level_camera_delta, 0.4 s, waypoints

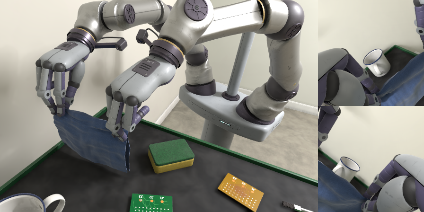R -192 271 382, -11 90 -42, -28 -44 -85, 0, tips 17 42 137, 23 58 139, 5 57 138, -11 29 79. L -55 270 318, -18 98 -13, 56 21 80, 0, tips 17 -42 138, 23 -58 139, 6 -57 138, -11 -29 79. Camera 1354, 4 55 83, 100 -7 0

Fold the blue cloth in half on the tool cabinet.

R503506508505500498500t500508498i500495498m500497498r500500499 L504506507502500499500t500492497i500506498m500503498r500500501
